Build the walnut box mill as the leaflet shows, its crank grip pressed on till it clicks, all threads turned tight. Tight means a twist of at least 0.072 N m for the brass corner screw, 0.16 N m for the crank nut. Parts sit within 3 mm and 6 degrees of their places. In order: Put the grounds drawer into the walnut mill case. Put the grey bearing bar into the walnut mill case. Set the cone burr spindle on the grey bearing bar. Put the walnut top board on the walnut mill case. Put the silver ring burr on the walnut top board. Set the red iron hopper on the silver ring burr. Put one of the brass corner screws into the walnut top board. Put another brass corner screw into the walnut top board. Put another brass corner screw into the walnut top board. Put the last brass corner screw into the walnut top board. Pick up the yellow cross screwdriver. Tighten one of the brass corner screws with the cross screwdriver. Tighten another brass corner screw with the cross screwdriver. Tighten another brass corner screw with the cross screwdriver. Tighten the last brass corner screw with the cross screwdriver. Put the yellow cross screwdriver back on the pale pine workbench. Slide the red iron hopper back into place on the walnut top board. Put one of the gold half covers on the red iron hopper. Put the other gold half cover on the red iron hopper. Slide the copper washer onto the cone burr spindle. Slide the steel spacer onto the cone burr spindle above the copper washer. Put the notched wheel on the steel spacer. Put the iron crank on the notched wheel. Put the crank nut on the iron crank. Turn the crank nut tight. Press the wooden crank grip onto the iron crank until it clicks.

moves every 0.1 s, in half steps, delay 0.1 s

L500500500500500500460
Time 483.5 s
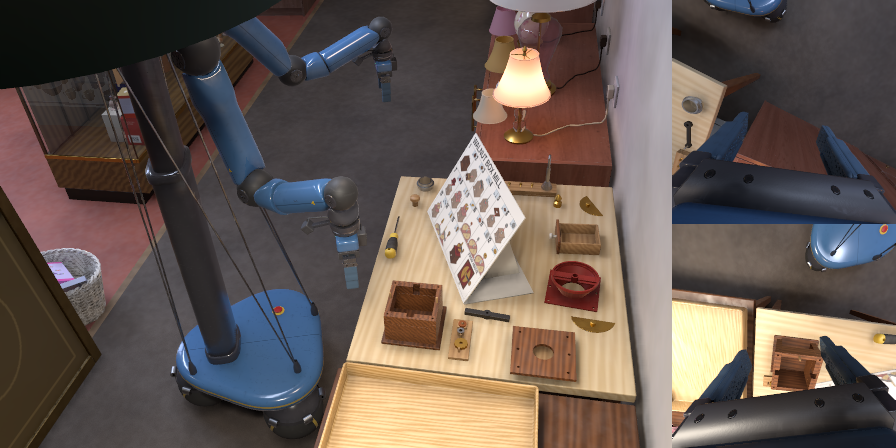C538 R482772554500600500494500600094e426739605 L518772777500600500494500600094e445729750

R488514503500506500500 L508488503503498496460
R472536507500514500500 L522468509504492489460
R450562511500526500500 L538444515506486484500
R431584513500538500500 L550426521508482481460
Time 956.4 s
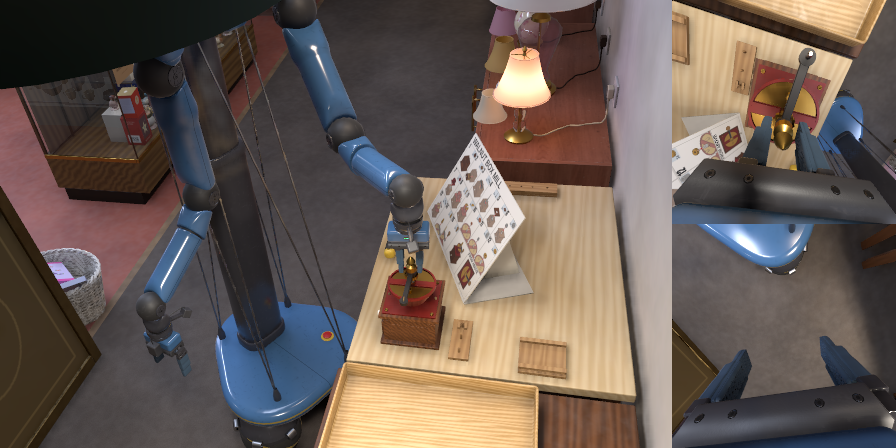C538 R351854564500600500584500446094e386750619 L519777557501600500400501502034e486723630

hold
hold
hold
hold
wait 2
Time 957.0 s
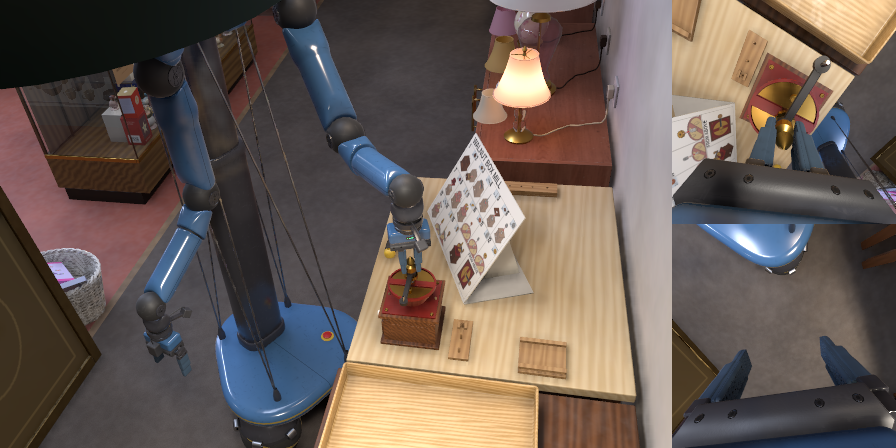C538 R351854564500600500584500446094e386750619 L519776557501600500400501495024e486723630

L500508500500534500500
L500512500500572500500
L499512502500594500500
L499512502502604501500
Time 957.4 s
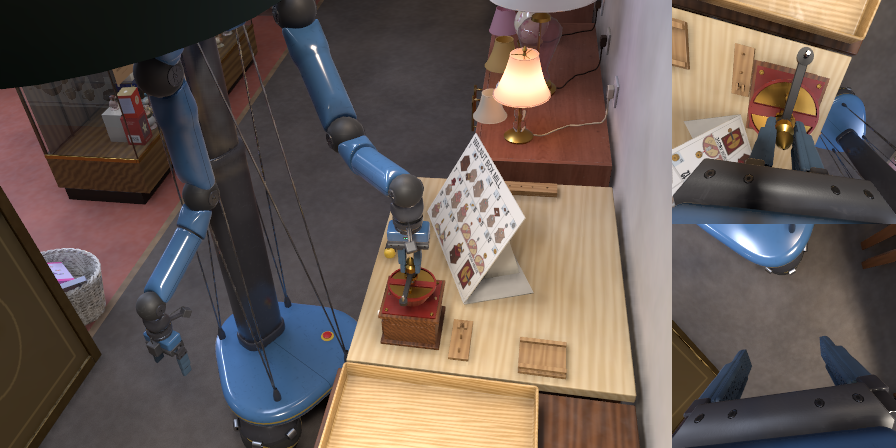C538 R351854564500600500584500446094e386750619 L518777557501600499408501539024e486723630

L500514500502608501500
L502514501502610501500
L502514501500612500500
L500514500501612498500
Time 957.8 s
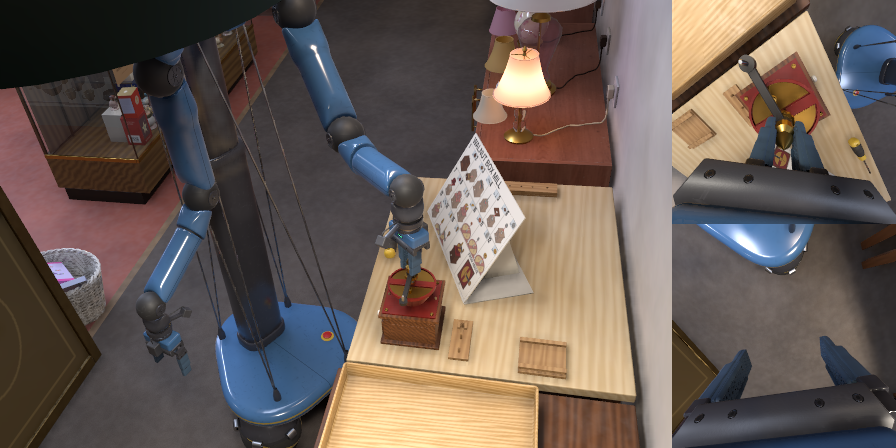C538 R351854564500600500584500446094e386750619 L519777557500600500466500594024e486722630

L500512500501610498500
L500512500500610500500
L500512500502612501500
L500512500500612500500
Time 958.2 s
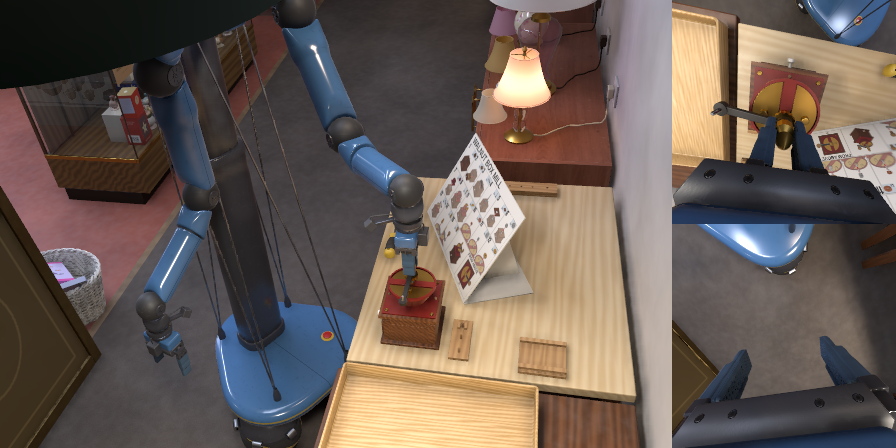C538 R351854564500600500584500446094e386750619 L519777557501600500547500589024e486722630

L500512500500610500500
L500512500500610500500
L500512500500612500500
L501512498502612499500
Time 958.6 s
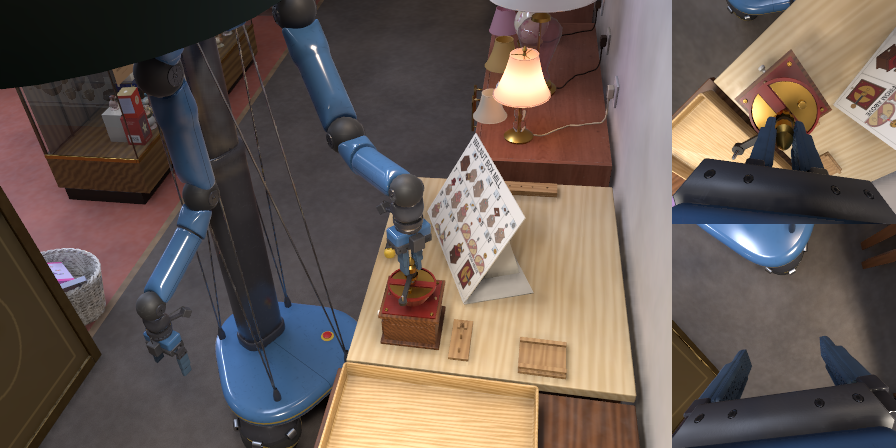C538 R351854564500600500584500446094e386750619 L519777557501600499597500525024e486723630

L501512498502610499500
L500512500500610500500
L498512499500612500500
L498512499502612499500
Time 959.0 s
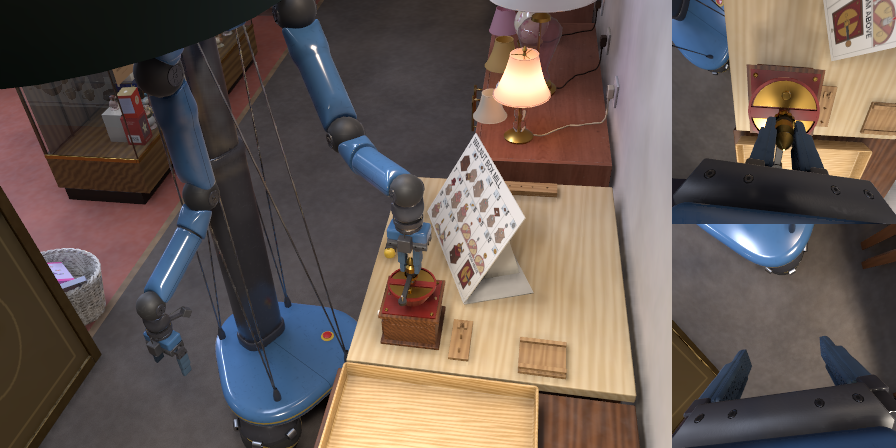C538 R351854564500600500584500446094e386750619 L519777557501600500584499445024e486723630

L498512499502610499500
L498512499500610500500
L498512499500612500500
L498512499500612500500
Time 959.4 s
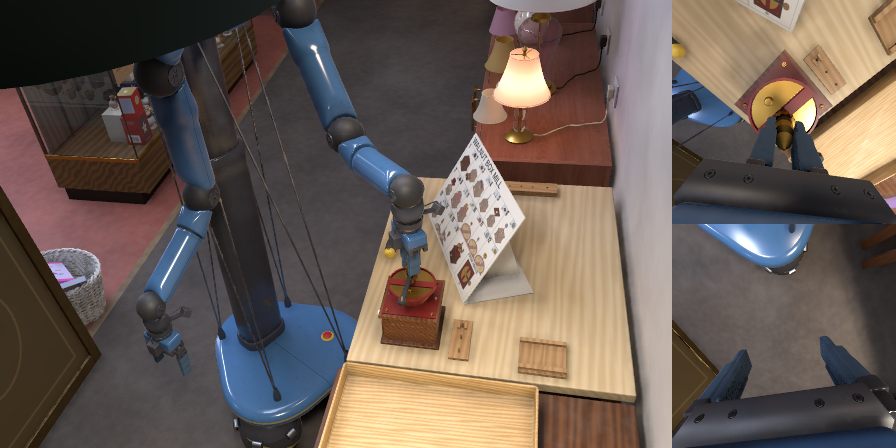C538 R351854564500600500584500446094e386750619 L519777557501600500515500401024e486722630

L498512499500610500500
L498512499500608500500
L498508499500600500500
L498504499500584500510
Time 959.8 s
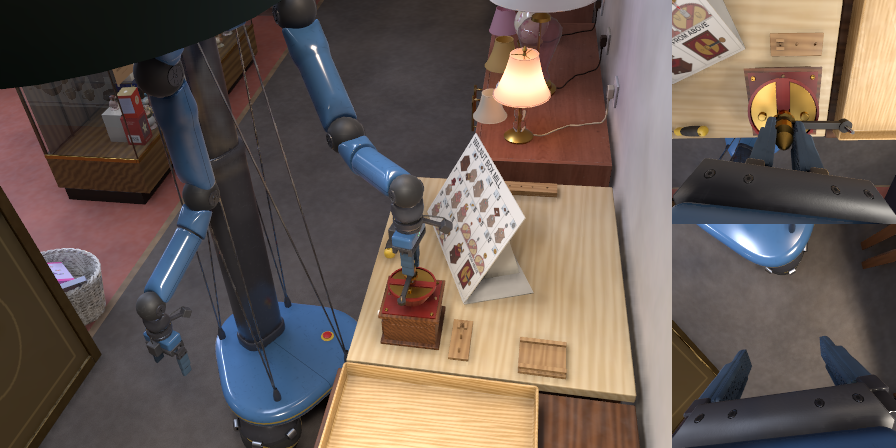C538 R351854564500600500584500446094e386750619 L519777557501600500440501420024e486723630

L500502500500550500509
hold
hold
hold
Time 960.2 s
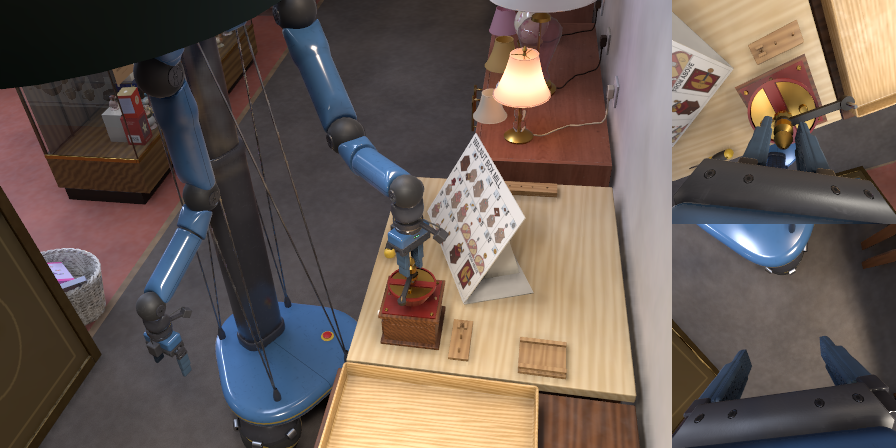C538 R351854564500600500584500446094e386750619 L519777557501600500424501435033e486723630

hold
L500502500500496500500
L500502500500466500500
L500500500500432500500
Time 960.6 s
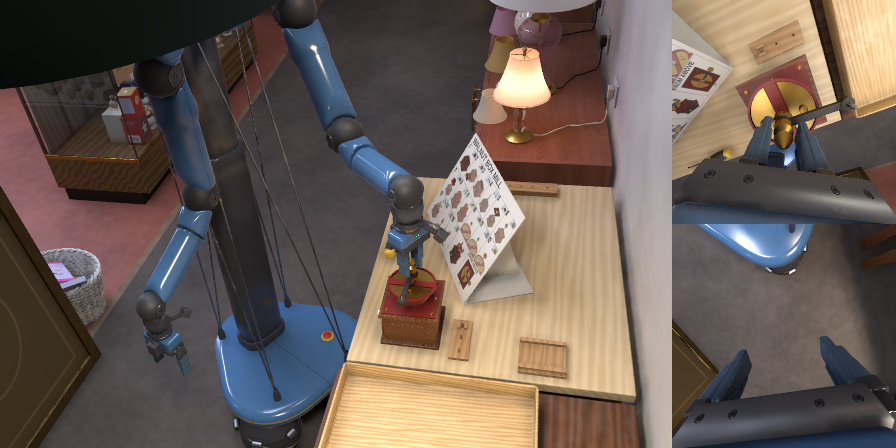C538 R351854564500600500584500446094e386750619 L519777557501600500432501427033e486723630

L500500500500408500500
L500500500498396499500
L500502500498392499500
L500502500499392502500
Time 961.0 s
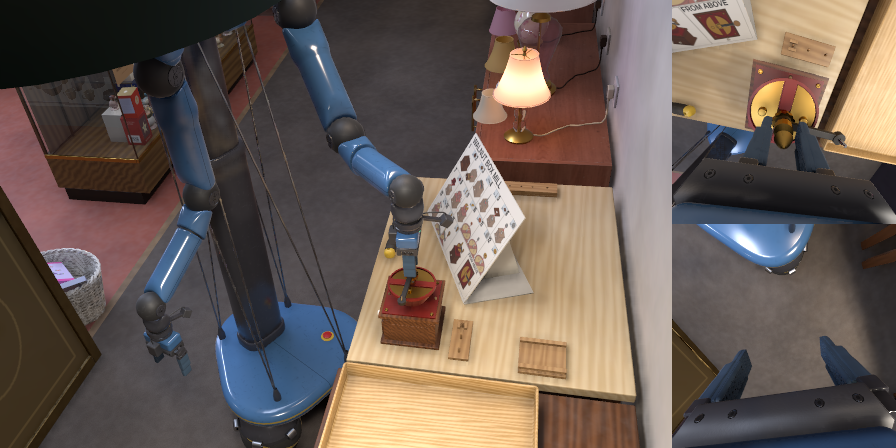C538 R351854564500600500584500446094e386750619 L519777557501600500501500400033e486723630

L500500500499392502500
L500500500500390500500
L498502501500390500500
L498502499500390500500
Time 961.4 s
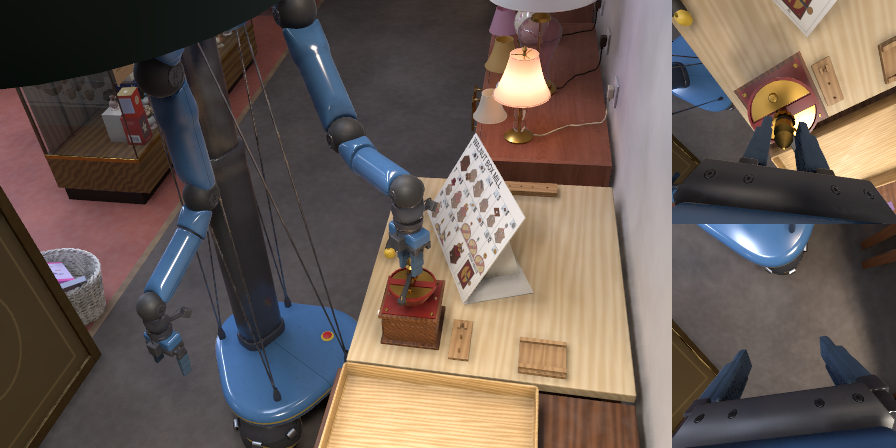C538 R351854564500600500584500446094e386750619 L519777557501600500574500433033e486723630

L500502500498390499500
L500500500498392499500
L499502502500392500500
L500502500499390502500
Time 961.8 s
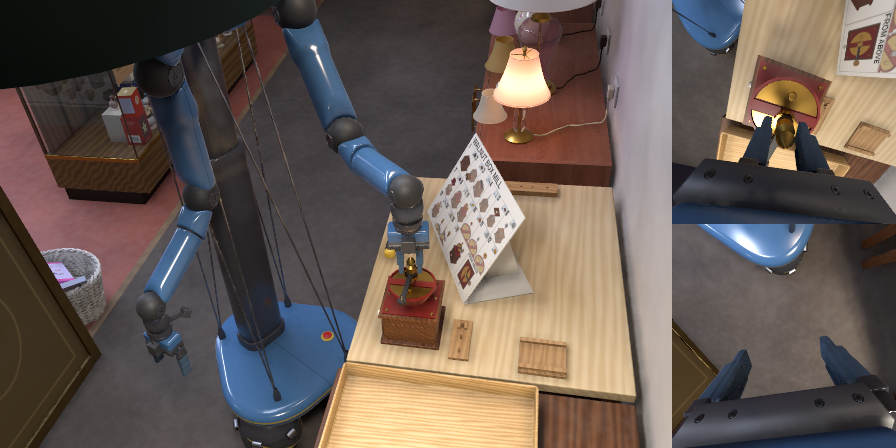C538 R351854564500600500584500446094e386750619 L519777557501600500600499510033e486723630

L500500500499390502500
L500500500500392500500
L500502500498390499500
L500502500498390499500
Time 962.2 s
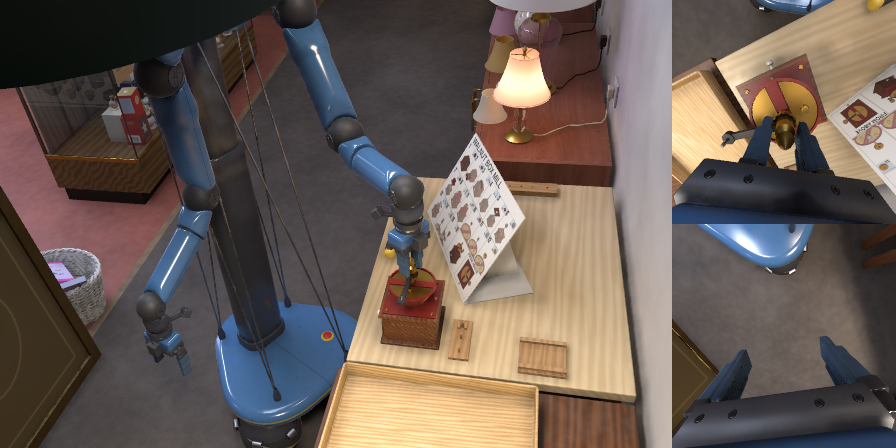C538 R351854564500600500584500446094e386750619 L519777557501600500560500580033e486723630

L499500502500390500500
L500500500500392500500
L500502500498392499500
L500502500498390499500
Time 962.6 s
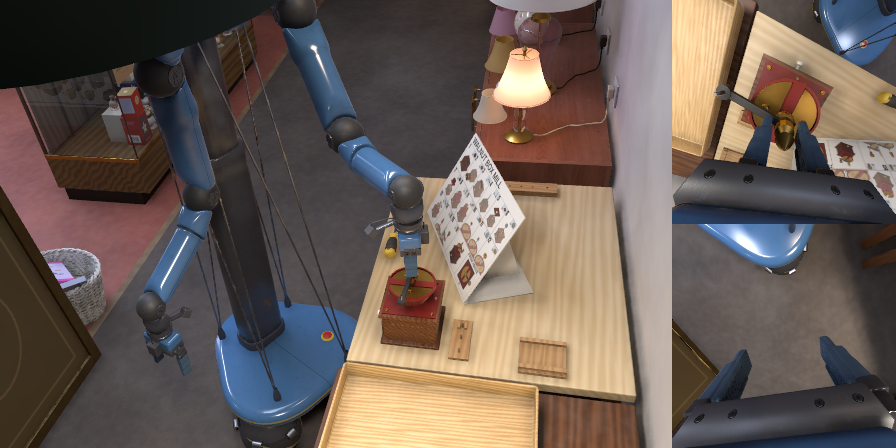C538 R351854564500600500584500446094e386750619 L519777557501600500481500598033e486723630

L500502500499390502500
L500500500499390502500
L499500502498390499500
L499500502498394499500
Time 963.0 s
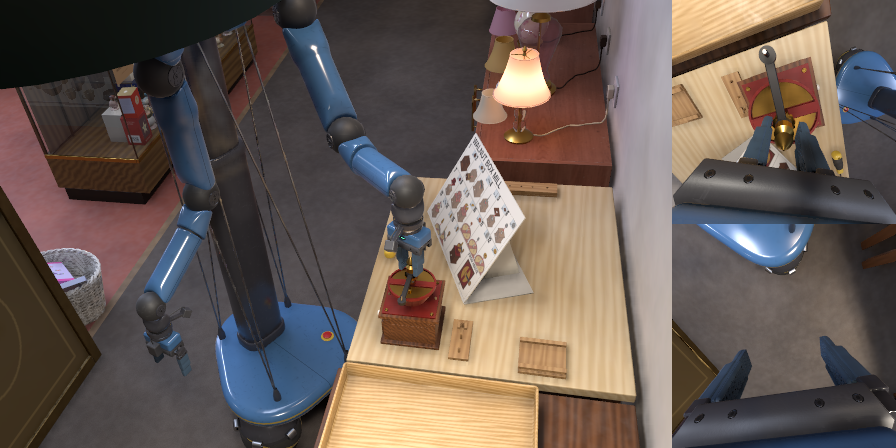C538 R351854564500600500584500446094e386750619 L519777557501600500414501551033e486723630

L500502500500404500500
L500502500500418500467
L500500500500452500500
L500500500500484500500
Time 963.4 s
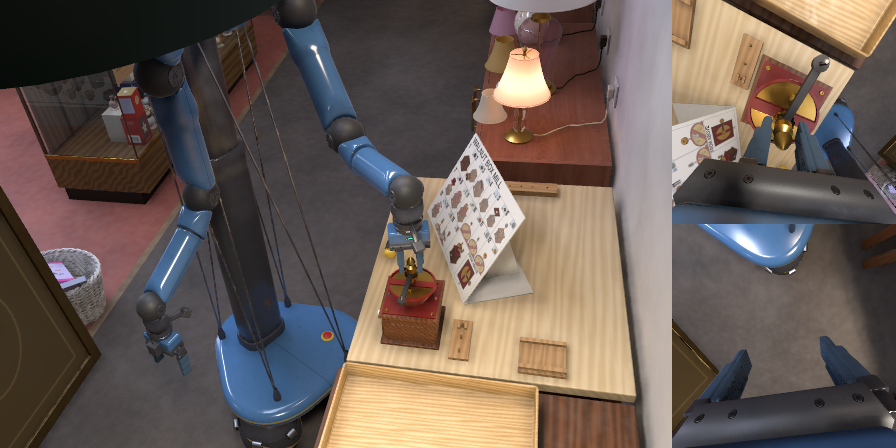C538 R351854564500600500584500446094e386750619 L519777557501600500400501496033e486723630

hold
hold
hold
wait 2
L500508500500534500500
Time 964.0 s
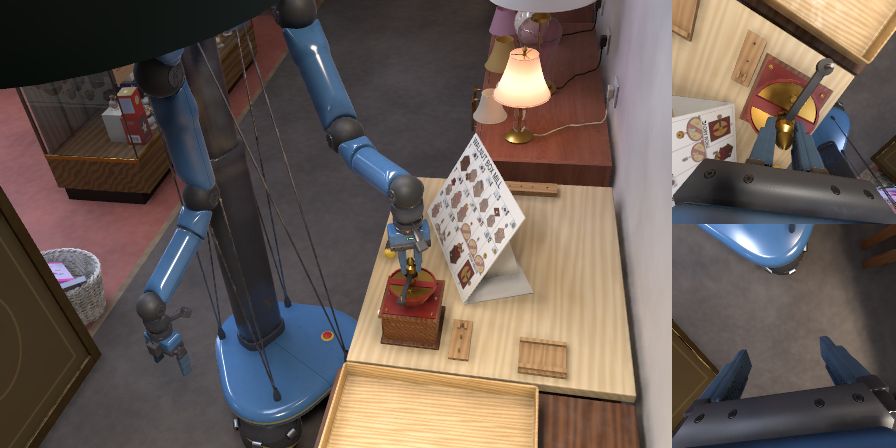C538 R351854564500600500584500446094e386750619 L519777557501600500400501495025e486723630

L500512500500572500500
L499512502500594500500
L499514502500604500500
L502514501502608501500
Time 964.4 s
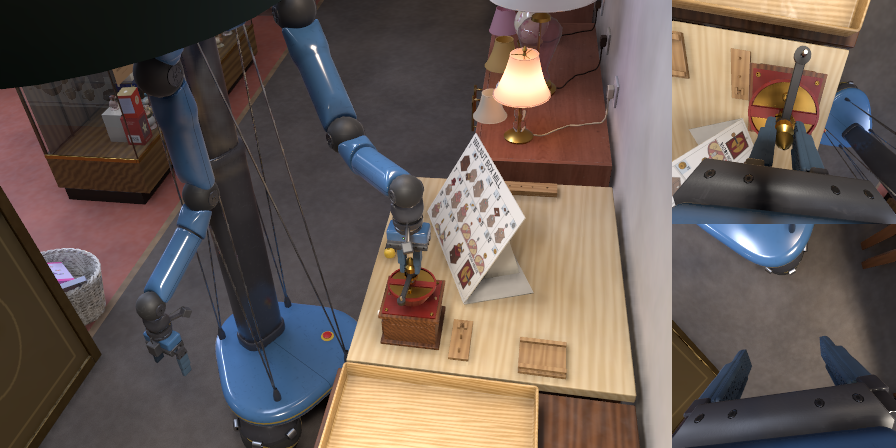C538 R351854564500600500584500446094e386750619 L518777557501600499412501548025e486723630

L502514501502610501500
L502514501501612498500
L500514500501610498500
L500512500500610500500
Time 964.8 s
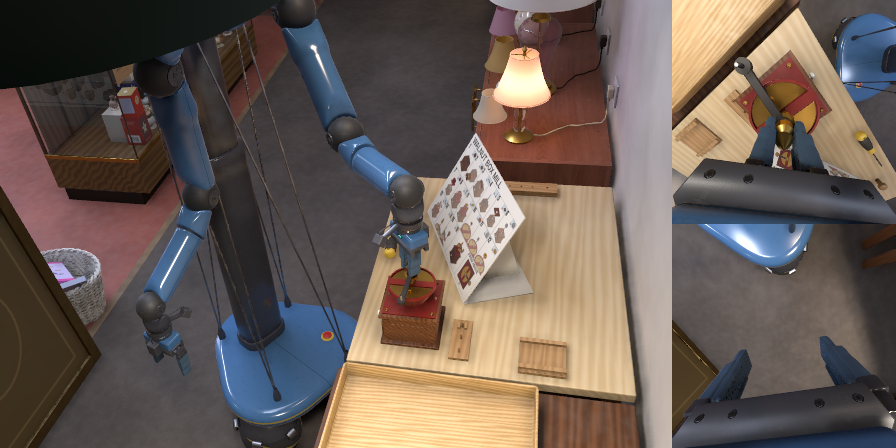C538 R351854564500600500584500446094e386750619 L519777557501600500476500597025e486722630

L500512500500612500500
L502512501500612500500
L500512500500610500500
L500512500500610500500
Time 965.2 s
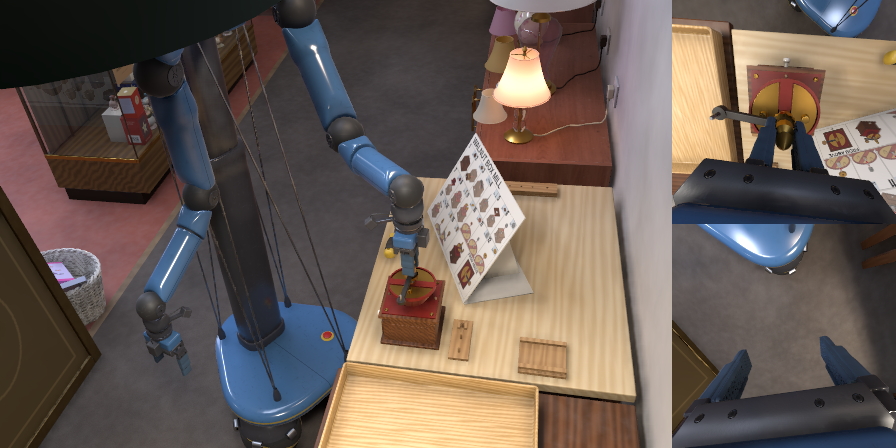C538 R351854564500600500584500446094e386750619 L519777557501600500555500583025e486723630

L501512498501612498500
L501514498500612500500
L501514498500610500500
L501512498502610499500
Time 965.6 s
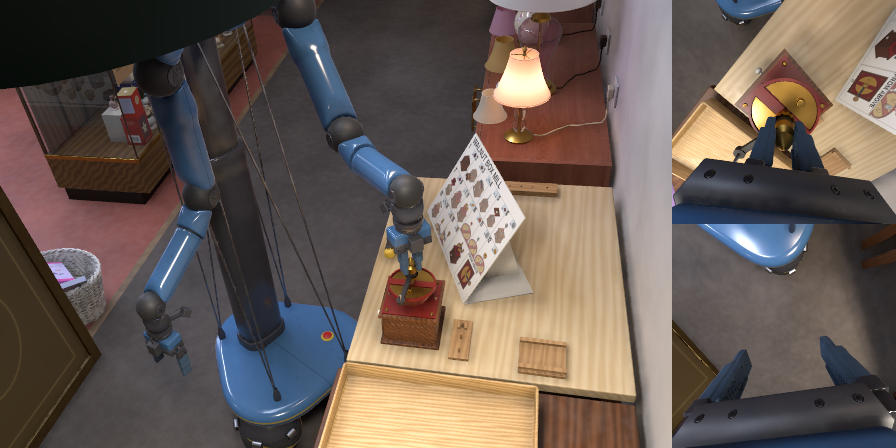C538 R351854564500600500584500446094e386750619 L519777557501600500599499515025e486722630

L500514500502610499500
L498514499500612500500
L498512499500612500500
L499512498500612500500
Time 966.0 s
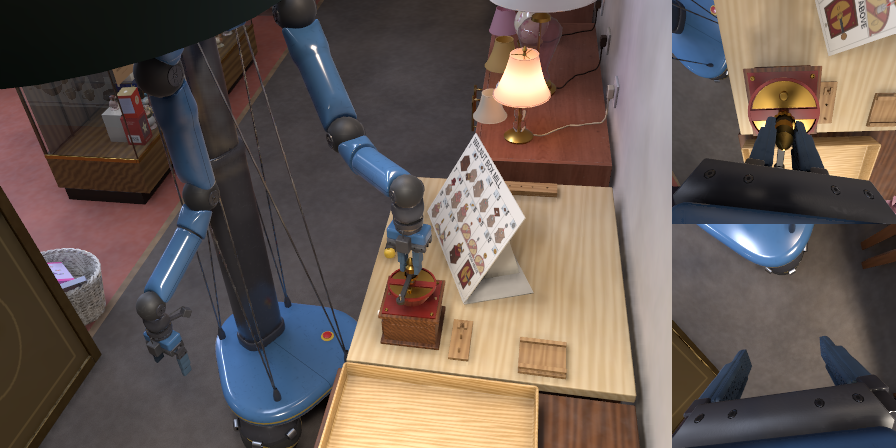C538 R351854564500600500584500446094e386750619 L519777557501600500578499437025e486723630

L499514498501610498500
L498514499501610498500
L498512499500612500500
L498512499500612500500
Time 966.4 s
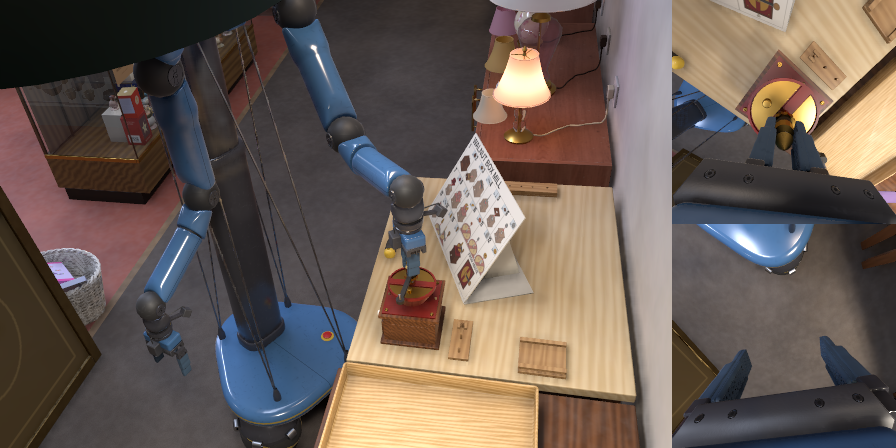C538 R351854564500600500584500446094e386750619 L519777557501600500505500400025e486722630

L498512499500608500500
L498508499500598500500
L498504499500584500510
L500502500500550500508
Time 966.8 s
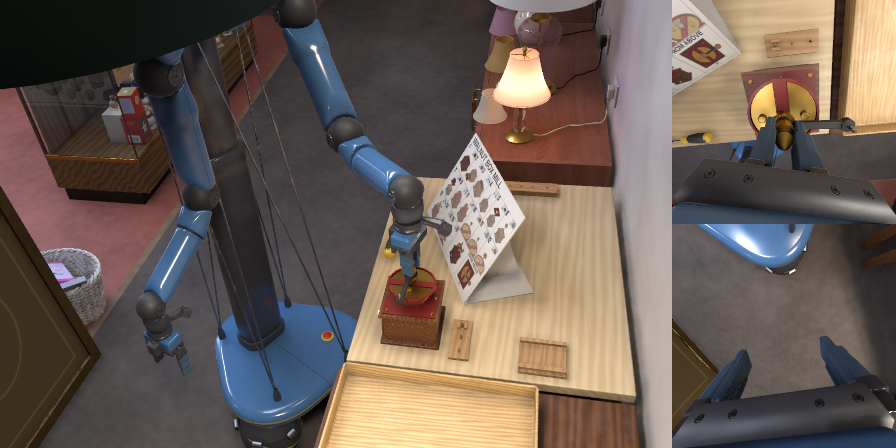C538 R351854564500600500584500446094e386750619 L519777557501600500435500424025e486723630

L500502500500518500500
hold
hold
hold
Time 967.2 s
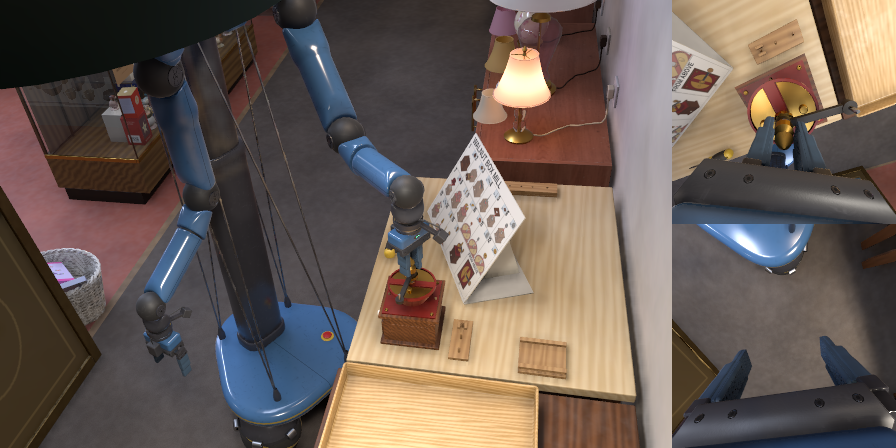C538 R351854564500600500584500446094e386750619 L519777557501600500424501435033e486723630

L500500500500494500500
L500500500500464500500
L500500500498428499500
L500500500498402499500
